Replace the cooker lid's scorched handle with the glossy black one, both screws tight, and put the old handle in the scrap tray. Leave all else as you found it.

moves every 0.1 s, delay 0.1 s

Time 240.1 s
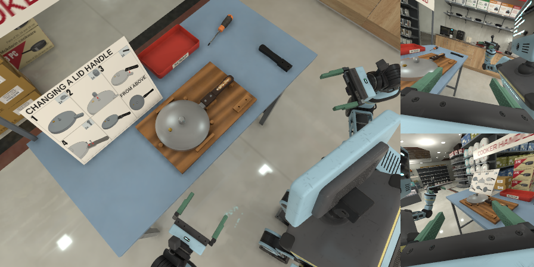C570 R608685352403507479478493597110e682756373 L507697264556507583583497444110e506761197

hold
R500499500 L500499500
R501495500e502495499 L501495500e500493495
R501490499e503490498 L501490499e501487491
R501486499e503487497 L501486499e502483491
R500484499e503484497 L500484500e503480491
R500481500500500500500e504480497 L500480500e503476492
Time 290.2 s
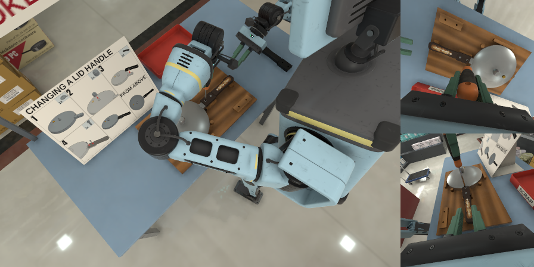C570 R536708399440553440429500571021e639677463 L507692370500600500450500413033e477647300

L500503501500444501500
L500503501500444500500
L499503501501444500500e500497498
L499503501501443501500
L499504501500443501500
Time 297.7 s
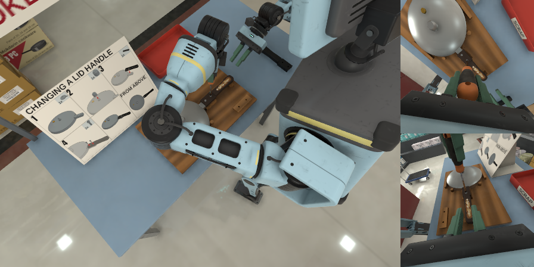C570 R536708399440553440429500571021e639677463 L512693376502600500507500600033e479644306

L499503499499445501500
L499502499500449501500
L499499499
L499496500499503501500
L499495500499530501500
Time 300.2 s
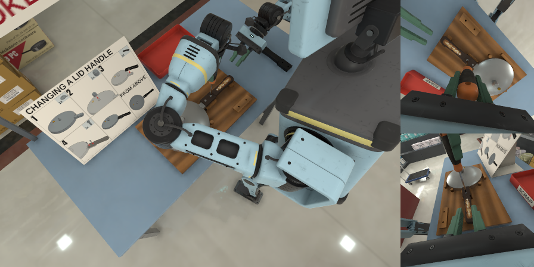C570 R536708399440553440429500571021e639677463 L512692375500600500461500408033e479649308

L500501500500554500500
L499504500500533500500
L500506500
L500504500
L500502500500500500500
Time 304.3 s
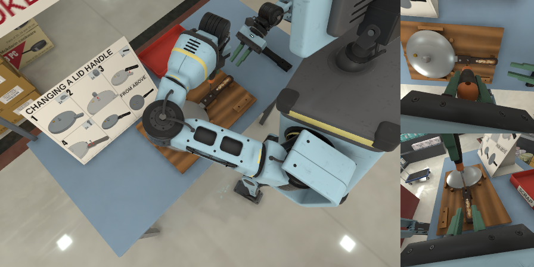C570 R536708399440553440429500571021e639677463 L512692376500600499587500549033e479640307

L501500500500557499500
L501500500500557499500e500502501
L501500500500557500500
L501500500500557500500
L501500500500557499500
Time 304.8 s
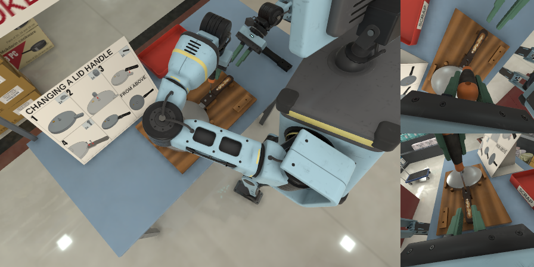C570 R536708399440553440429500571021e639677463 L512691376499600499583500445033e479642308

L501500499500556499500
L500500499500557500500
L500500499499557500500
L500500499499557500500e500500500
L500499500500556499500
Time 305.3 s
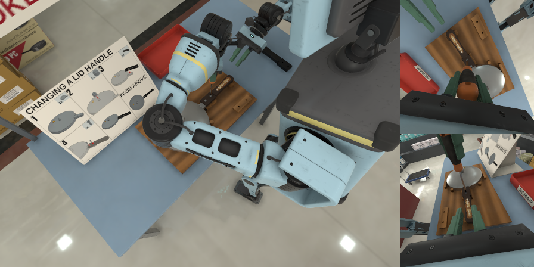C570 R536708399440553440429500571021e639677463 L513692376499600500489499401033e479645308

L500499499500556499500
L499500499500557499500
L499502500500542500500
L500506500500518500500
L501506499
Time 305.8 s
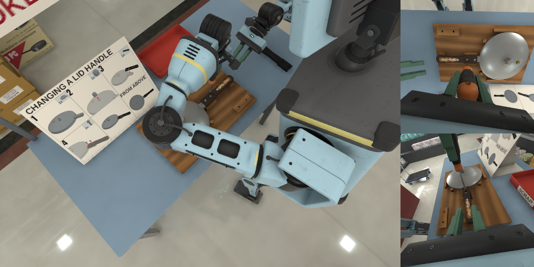C570 R536708399440553440429500571021e639677463 L512692376500600501415500448033e479647307

hold
L500502500
L500502500499500500500
hold
hold
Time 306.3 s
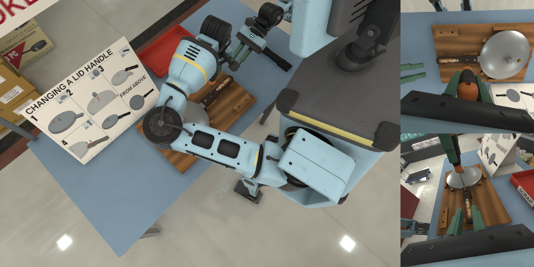C570 R536708399440553440429500571021e639677463 L512693375500600500414500449033e479647307

L500503500500485500500
L500503500500462500500
L500503501500448500500e500496501
L500503501500444500500
L500503501500443501500
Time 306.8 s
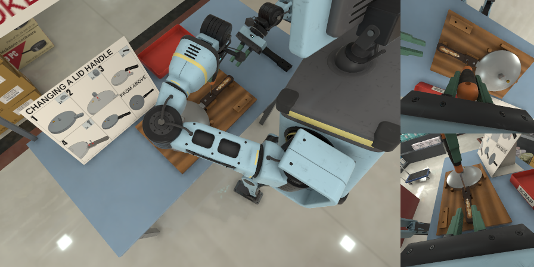C570 R536708399440553440429500571021e639677463 L512693376500600500456500410033e479646307

L500503501500442501500
L500503501501441500500
L499503501501441501500
L499503501501441501500e501496501
L499503501501441501500
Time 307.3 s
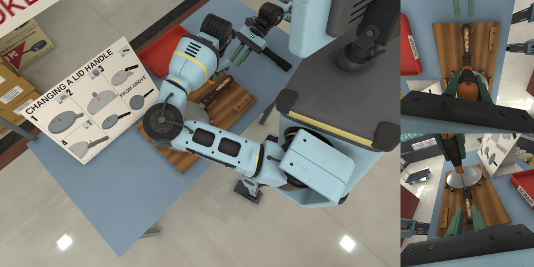C570 R536708399440553440429500571021e639677463 L513693376500600499560499420033e479645308

L498503501501440501500
L498503501501440501500
L498503501501441501500
L498503501501441501500e500495498
L498503500500440501500
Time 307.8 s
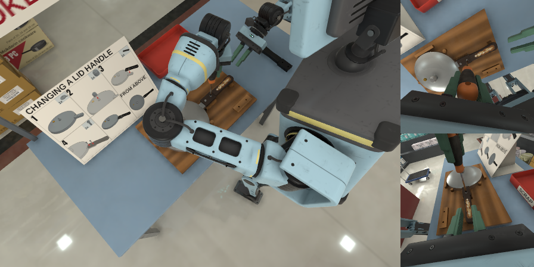C570 R536708399440553440429500571021e639677463 L512693376501600499598499519033e479644308

L498503500500440501500
L499503500500441502500
L499503499500443502500
L499503499500443502500
L498503499500443501500e500493497
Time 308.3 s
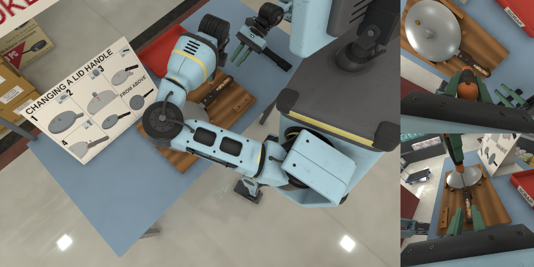C570 R536708399440553440429500571021e639677463 L512693376501600500527500596033e479641307

L499503499500443501500
L499503499500444501500
L499502499499451501500
L499499500499476501500
L499496500499505501500
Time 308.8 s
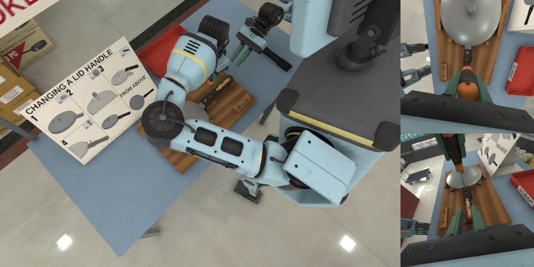C570 R536708399440553440429500571021e639677463 L512693376501600501437500578033e479638306

L499496500500531501500
L500498500500549500500
L500500501500556500500
L500500502500557500500
L500500501500556499500e500502502
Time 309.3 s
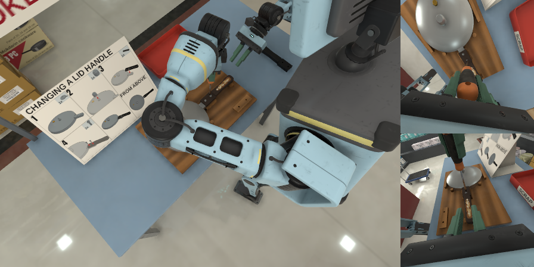C570 R536708399440553440429500571021e639677463 L512691376500600500508500600033e479640306

L500500501500556499500
L500500500500557500500
L501500500500557500500
L501500501500557499500
L501500501500557499500
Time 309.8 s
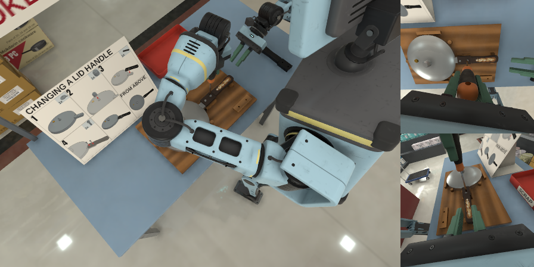C570 R536708399440553440429500571021e639677463 L512692376500600499592500540033e479642307

L501500500500557500500
L501500500500557500500
L501499500499557499500e501501501
L501500499499557499500
L501500499500557499500
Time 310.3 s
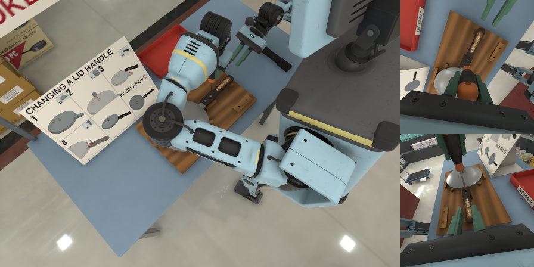C570 R536708399440553440429500571021e639677463 L512691376500600499577500437033e479644308

L501501499500557499500
L500499500500557500500
L500500499500557500500
L500500499500557499500e499501499
L500500499500557499500
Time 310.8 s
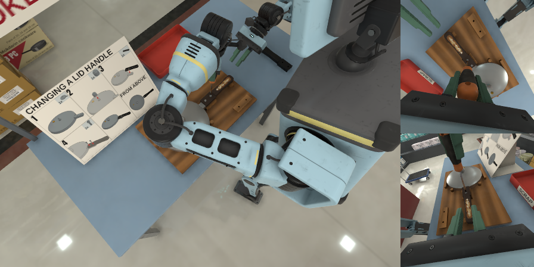C570 R536708399440553440429500571021e639677463 L513691376499600500479500402033e479647308

L500500499500557500500
L499500499500552500500
L500504500499530500500
L500506500500510500500
L500505500
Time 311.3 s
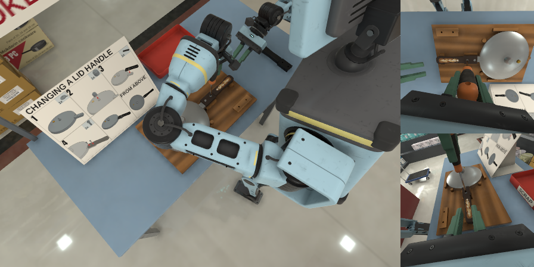C570 R536708399440553440429500571021e639677463 L513692376499600500414500448033e479648308

hold
hold
L500504500499495500500
L500503500500476500500
L500503501500455500500
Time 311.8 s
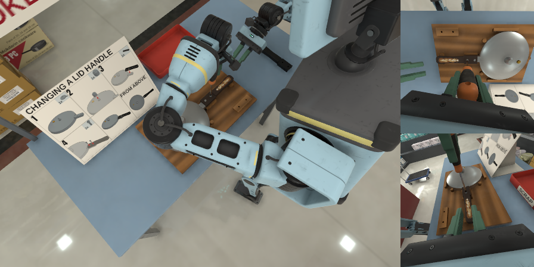C570 R536708399440553440429500571021e639677463 L513693376499600500418499443033e479648308

L500502501500445500500e500496500
L500502501500444501500
L500502501501443501500
L500502501501441501500
L499502501501441500500
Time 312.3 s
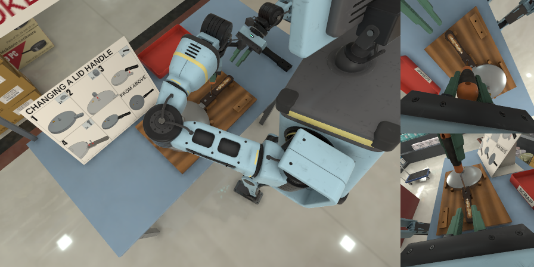C570 R536708399440553440429500571021e639677463 L513693376499600499507499400033e479647308

L499502501501441500500
L499502501501440501500
L499502501500440501500e500495499
L499502501500441501500
L499502501501441501500
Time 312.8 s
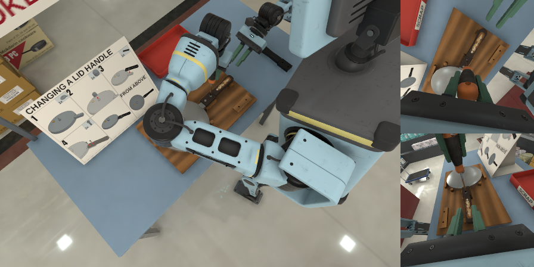C570 R536708399440553440429500571021e639677463 L512693376500600499593499463033e479645308

L499502501501441501500
L498502500501440501500
L498502500500440501500
L498502500500441501500e500494498
L499502500500442502500
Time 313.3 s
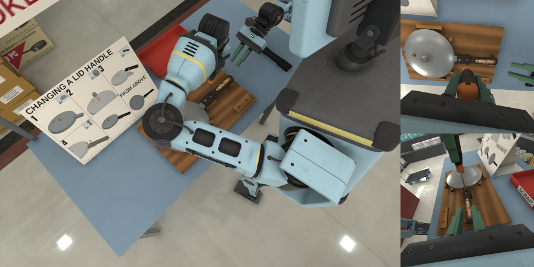C570 R536708399440553440429500571021e639677463 L512693376502600499574500567033e479644307

L499502499500442502500
L499502499500443502500
L499502499500443501500
L499502499500443501500
L500502499500443501500
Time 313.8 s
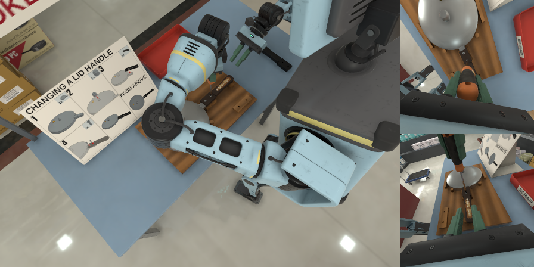C570 R536708399440553440429500571021e639677463 L512692376501600500476500597033e479642306

L500500500500459501500
L499496500499488501500
L499495500499517500500e501495501
L499497500500540500500e500498500
L500499501500553500500
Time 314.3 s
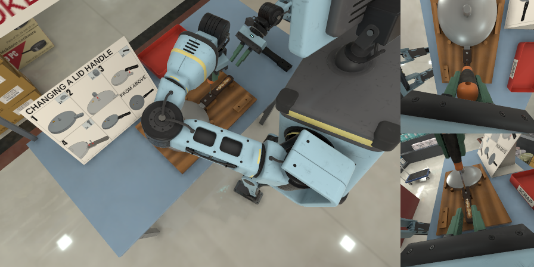C570 R536708399440553440429500571021e639677463 L512691376501600500454501589033e479639306

L500499501500556500500
L500499501500556499500
L500501501500557499500
L500500501500557499500
L501500501500557500500
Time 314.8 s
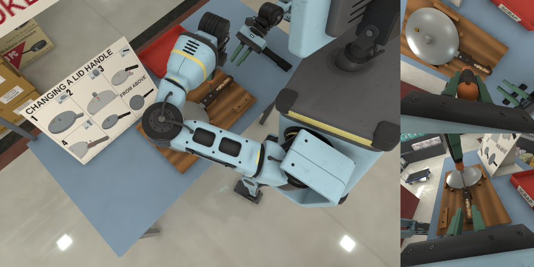C570 R536708399440553440429500571021e639677463 L512691376501600499556500583033e479642307

L501500501500557500500
L501500500500557499500e501501501
L501500500500556499500
L501500500500556499500
L501501500500557499500
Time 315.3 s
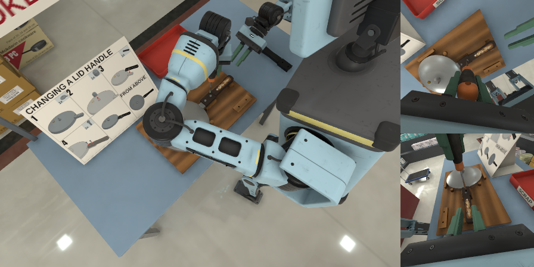C570 R536708399440553440429500571021e639677463 L512691376500600499599500488033e479644308

L501500500500557500500
L501499499500557500500
L501499499500557499500
L500500499500557499500
L500501499500557500500e500500500
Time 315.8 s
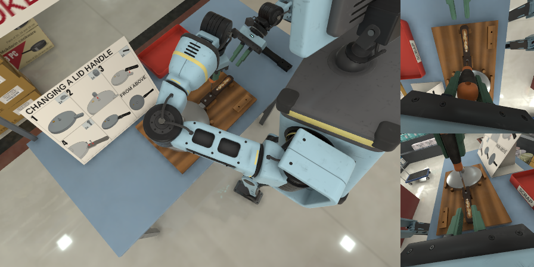C570 R536708399440553440429500571021e639677463 L513691376500600500535500406033e479647308

L500500499500557500500
L500499499500557499500
L500500499499557499500
L499500500500557500500
L499502500500544500500
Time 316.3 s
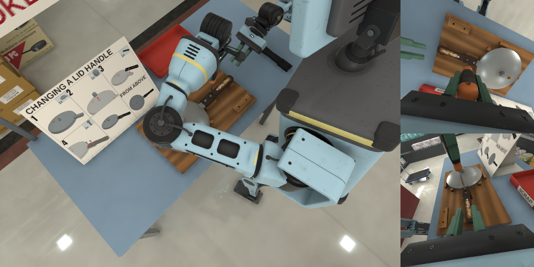C570 R536708399440553440429500571021e639677463 L513691376500600500433500426033e479648308

L500505499500521500500
L500506500
L500503500
hold
hold
L500502500500476500500e500484498
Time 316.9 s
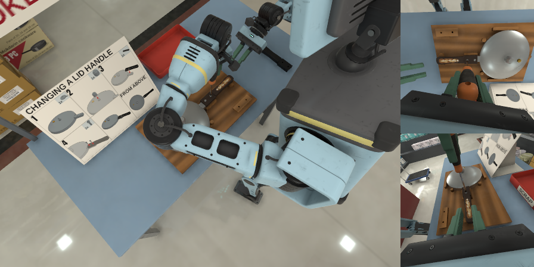C570 R536708399440553440429500571021e639677463 L512692375499600500414500449033e479649307

L501503500500452500500
L501503501500444500500
L501503501500444501500e500496501
L500503501500443500500
L500503501501442500500
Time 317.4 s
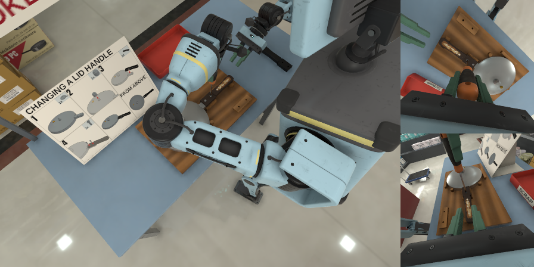C570 R536708399440553440429500571021e639677463 L513692376499600500475499403033e479644308

L500503501501441500500
L499503501501441500500e501495501
L499503501500441501500
L499502501500441501500
L499503501501441501500
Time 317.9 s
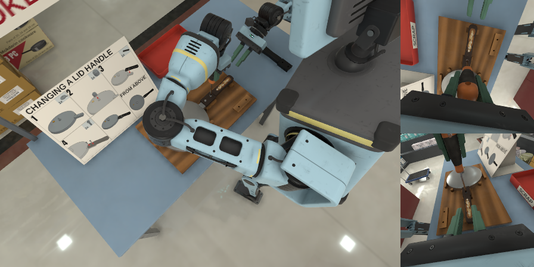C570 R536708399440553440429500571021e639677463 L513692376500600499575499434033e479642308

L499503500501441501500
L498503500501441501500
L498503500500441501500e500494498
L498503500500441501500
L499503500500440501500
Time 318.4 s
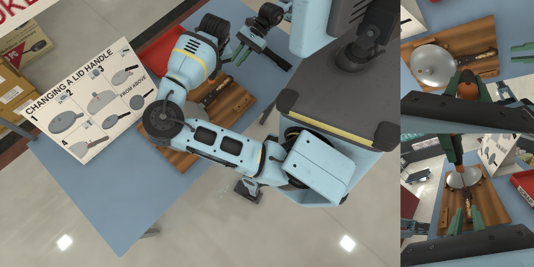C570 R536708399440553440429500571021e639677463 L512692376501600499592499539033e479640307

L499503499500441502500
L499503499500441502500
L499503499500442501500e501492498
L499503499500443501500
L499503499500444501500
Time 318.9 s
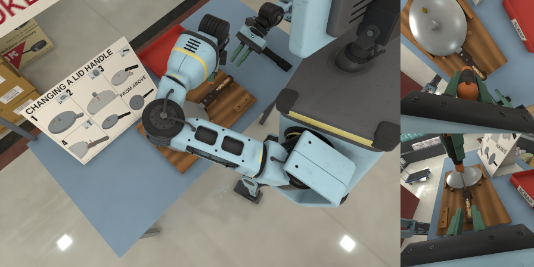C570 R536708399440553440429500571021e639677463 L512692376501600500505500600033e480636306

L500503499499444501500
L500500499499462501500
L500497499499490501500
L499495500500519500500
L499496500500542500500
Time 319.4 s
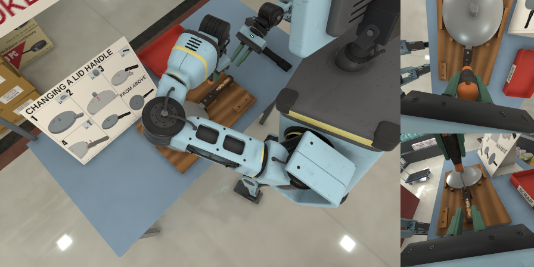C570 R536708399440553440429500571021e639677463 L512692376501600501437500578033e480634305

L500499501500554500500
L500500502500557500500e500504503
L500500501500557500500
L500500501500556500500
L500500501500556499500
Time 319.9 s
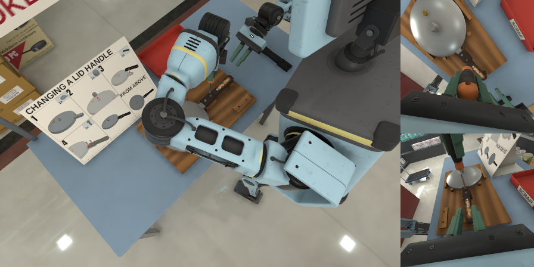C570 R536708399440553440429500571021e639677463 L512691376501600500529500596033e480636306

L501500501500557499500
L501500500500557500500
L501500500500557500500e500503501
L501500500500557499500
L501500500500557499500
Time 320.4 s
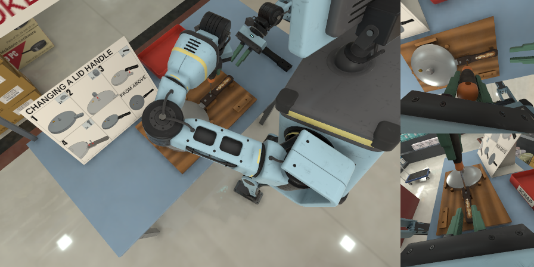C570 R536708399440553440429500571021e639677463 L512691376500600499598500519033e479640307

L501501500500557500500
L501500500500557500500
L501500500499558500500e500502501
L500500499500557499500
L500500499500557499500
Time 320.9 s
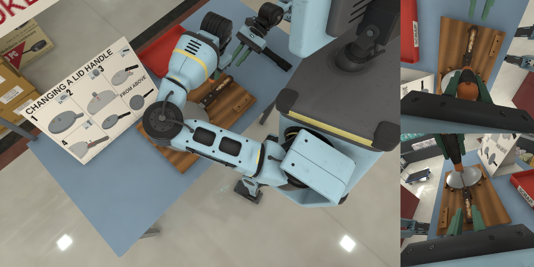C570 R536708399440553440429500571021e639677463 L513691376499600499561500421033e479642308

L500500499500557500500
L500499499500557500500
L500500499499557499500e500501499
L500500499499557499500
L500500500500557500500
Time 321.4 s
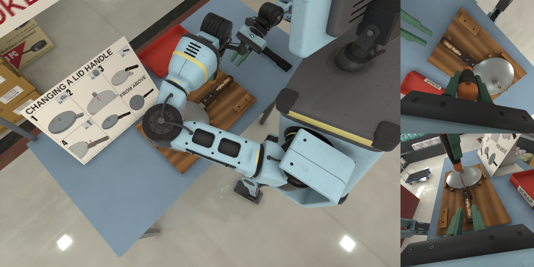C570 R536708399440553440429500571021e639677463 L513691376500600500458500409033e479645307

L500503500500542500500
L500505500500518500500
L500505500500504500500
L500503499
hold
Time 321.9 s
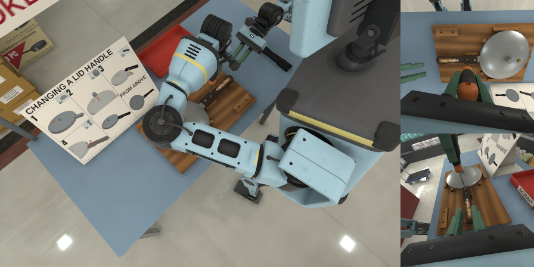C570 R536708399440553440429500571021e639677463 L513692376499600500414499449033e479646307

hold
hold
L500503500500496500500
L501503500500476500500
L501503501500455500500
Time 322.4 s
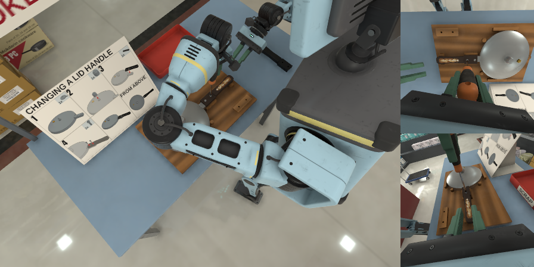C570 R536708399440553440429500571021e639677463 L513692375499600501415500447033e479647307

L500503501500446500500
L500503501500444500500e500496500
L500503501500444500500
L500503501500444500500
L500503501501444500500
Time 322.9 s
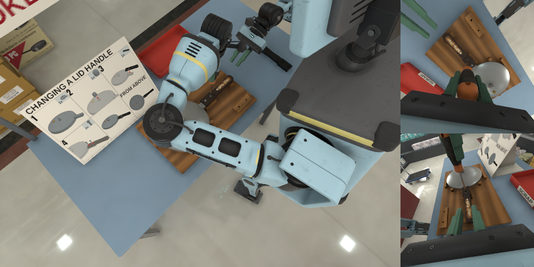C570 R536708399440553440429500571021e639677463 L513692376499600499495499400033e479645308

L500503501501444500500
L499503501500443500500e500496499
L499503501500443501500
L499503500500444501500
L499503500501444501500
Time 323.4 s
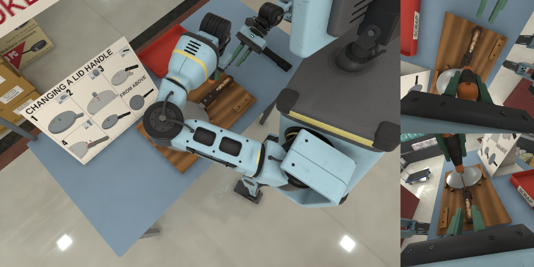C570 R536708399440553440429500571021e639677463 L512692376500600499585499447033e479643308

L499503500501443501500
L499503500500444501500
L498503500500444501500e500495498
L498503500500443501500
L499503499500443501500
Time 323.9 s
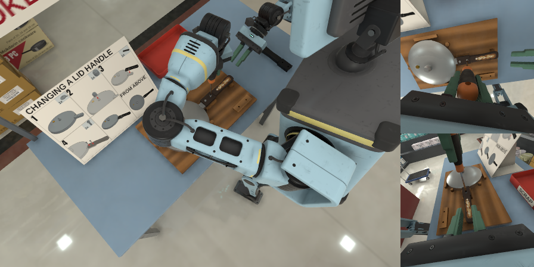C570 R536708399440553440429500571021e639677463 L512692376501600499588500548033e479641307

L499503499500444501500
L499503499500444501500
L499503499500447501500e500493498
L499500499500463501500
L499497499499481500500
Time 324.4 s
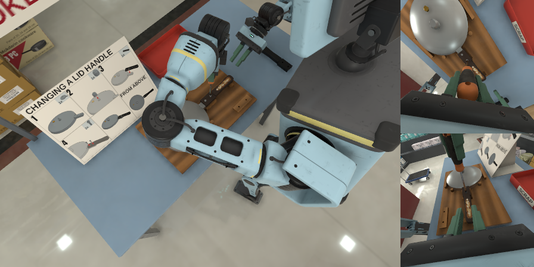C570 R536708399440553440429500571021e639677463 L512692376501600500503500600033e479638306

L499496500499492500500
hold
L500499500500500501500
hold
hold
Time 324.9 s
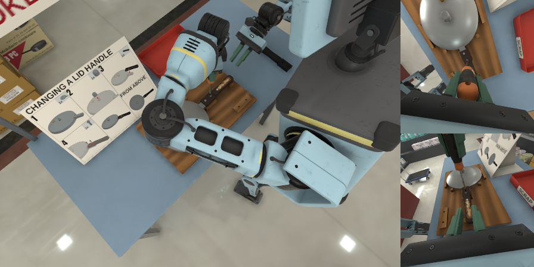C570 R536708399440553440429500571021e639677463 L512691376501600500486500599033e479637306

L501500500
L501500499
L501499499
L500498500
hold
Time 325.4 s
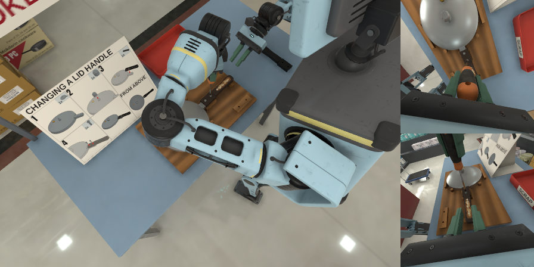C570 R536708399440553440429500571021e639677463 L512691375501600500486500599033e479637306

hold
hold
L500497499
L499493499501502499500
L497488497504506495500
L496486494507512491500
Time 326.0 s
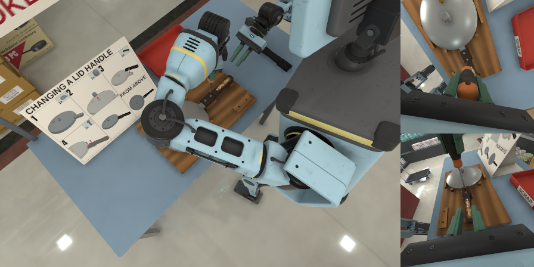C570 R536708399440553440429500571021e639677463 L512688375502600501489499599033e479636305

L493487490512520487500
L490488486518525484500
L486489482524527483500
L484490479528528485500
R498500497501499498500 L482491476532526490500
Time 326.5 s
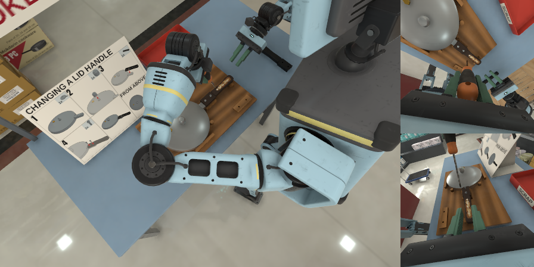C570 R536708399440553440429500571021e639677463 L506681368534590526526465590033e475646283

R495499494503498496500 L480492473535521495500
R489499487506496492500 L477494470536517501500
R485500481509494489514 L475496467535513506500
R480502476512494486500 L473499465533509512500
R477504472516495483500 L472502463531506518500
